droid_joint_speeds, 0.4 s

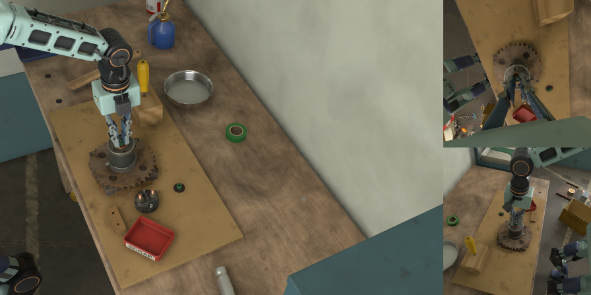R joints -11 16 -3 108 1 56 -84, 466 59 138, -1 0 -100, 100 2 -1, 12. Torso joints 355. Camera 225 -786 1125, 35 55 -76, 89 -46 8

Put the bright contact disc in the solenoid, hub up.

[0.00, 0.00, 0.00, 0.00, 0.00, 0.00, 0.00, 0.78, 0.000]
